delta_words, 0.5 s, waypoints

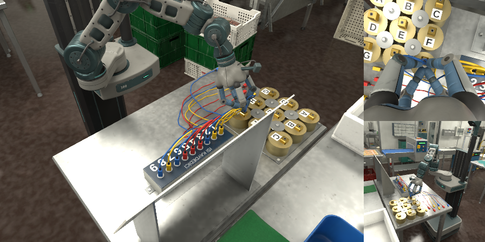R 196 632 709, 35 90 -24, -93 30 -23, 8, tips 0 -18 155, 17 0 155, 0 9 151, -8 0 151. Base. Camera 717, 0 71 71, 100 1 0

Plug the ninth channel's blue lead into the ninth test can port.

R down 12 tipaway 0 close 8t500521488i469500478m500479485r521500484 B500500499
